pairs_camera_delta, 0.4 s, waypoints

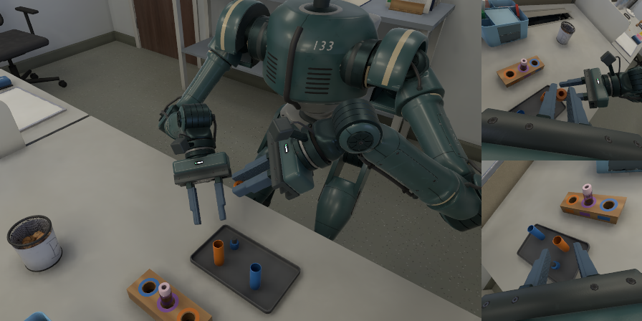R -62 112 727, 17 96 -21, -98 19 9, 40. L 0 38 612, -78 42 46, -3 -76 64, 18. Base. Camera 1377, 0 -79 -61

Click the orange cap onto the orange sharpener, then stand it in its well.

R: position x=+12 y=+13 z=-1 rotation rx=-2.2 ry=-13.4 rz=+3.8 | L: position x=+10 y=-1 z=-8 rotation rx=-12.3 ry=+7.8 rz=+5.7 grip=-18 | base forward=+0 left=+0 turn_left=+0.0
